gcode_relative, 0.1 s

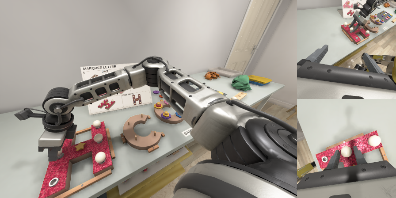R 475 29 69, 19 37 -91, 90 -43 1, 43. L 348 326 221, 41 -72 -56, -87 -50 0, 110. Base. Head -44 32. Camera 105 -63 405, 61 -59 -52, -70 -72 0

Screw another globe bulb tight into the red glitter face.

T1 G91 G1 X-0.2 Y-0.1 Z-0.1 A-3.3 B1.6 C1.4 S43.1
